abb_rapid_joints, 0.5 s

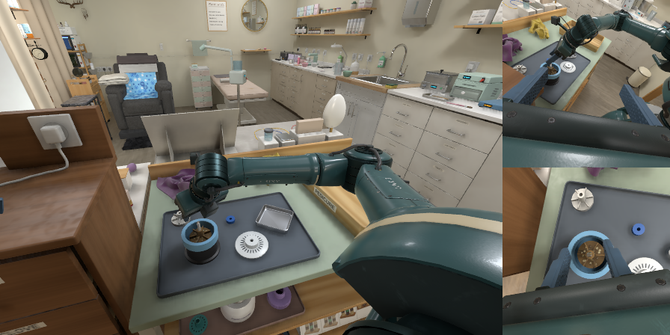R joints 71 56 -76 114 -128 75 61, 525 -244 954, 53 -2 -85, -3 -100 0, 50. L joints 57 37 -32 106 -64 75 -30, 424 52 1173, -10 -93 -35, -99 7 10, 110. Torso joints 405. Base. Camera 97 -60 1356, 64 -57 -51, -66 -75 0
T_ROB_R: MoveAbsJ [70.9,56.4,-76.2,113.5,-128.3,75.3,60.6], vmax, fine, tool0;
T_ROB_R: g_MoveTo 49.9;
T_ROB_L: MoveAbsJ [57.4,37.0,-31.9,105.8,-63.9,75.0,-29.9], vmax, fine, tool0;
T_ROB_L: g_MoveTo 110.0;
Set_torso [404.7];
Set_base [0.0,0.0,0.0];

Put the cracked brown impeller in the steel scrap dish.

T_ROB_R: MoveAbsJ [66.1,55.7,-78.1,111.9,-133.6,71.1,62.4], vmax, fine, tool0;
T_ROB_R: g_MoveTo 35.9;
Set_base [0.1,0.2,0.0];
